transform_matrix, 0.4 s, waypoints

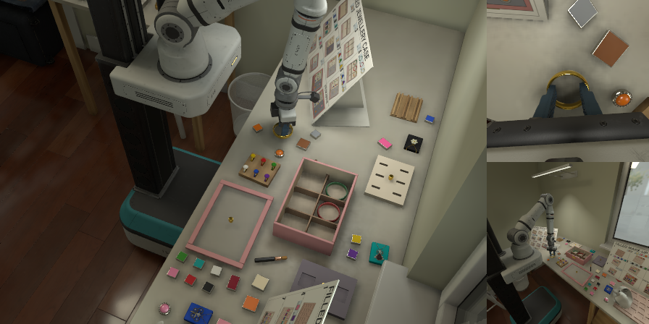R 371 47 20, -1 0 -100, 50 -87 0, 36. Base. Camera 677 -993 1279, -24 55 -80, 92 39 0
matrix: 0.866 0.500 -0.011 0.371 0.500 -0.866 -0.002 0.047 -0.010 -0.004 -1.000 0.020; gripper: 0.036
base: 0.000 0.000 0.000

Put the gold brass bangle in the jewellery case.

matrix: 0.879 0.477 -0.010 0.386 0.477 -0.879 -0.001 0.026 -0.009 -0.003 -1.000 0.094; gripper: 0.039
